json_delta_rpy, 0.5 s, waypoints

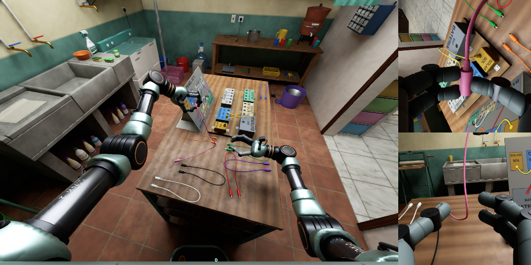R 570 -169 178, 32 95 -4, 95 -32 0, 32, tips 0 -25 145, 12 24 147, -12 24 147. L 712 5 297, 14 -76 -63, -16 61 -77, 8, tips 0 14 129, 12 -11 130, -12 -11 130. Base. Head 0 48. Camera 134 -1 746, 67 0 -74, 0 -100 0

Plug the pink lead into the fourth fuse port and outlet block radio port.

{"right": {"position": {"x": -4.3, "y": 4.1, "z": -33.1}, "rotation": {"roll": -0.1, "pitch": 0.1, "yaw": 0.0}, "grip": 0.25, "thumb": {"thumb_x": 0.0, "thumb_y": 0.0, "thumb_z": -0.1}, "index": {"index_x": 0.0, "index_y": -0.1, "index_z": -0.1}, "middle": {"middle_x": 0.0, "middle_y": 0.1, "middle_z": -0.1}}, "left": {"position": {"x": 7.9, "y": -8.5, "z": 80.3}, "rotation": {"roll": -5.8, "pitch": -36.2, "yaw": -17.4}, "grip": 0.00, "thumb": {"thumb_x": 0.0, "thumb_y": -12.4, "thumb_z": -7.2}, "index": {"index_x": 0.0, "index_y": 10.2, "index_z": -5.3}, "middle": {"middle_x": 0.0, "middle_y": 10.4, "middle_z": -5.4}}, "base": {"forward": 0.0, "left": 0.1, "turn_left": 0.0}}
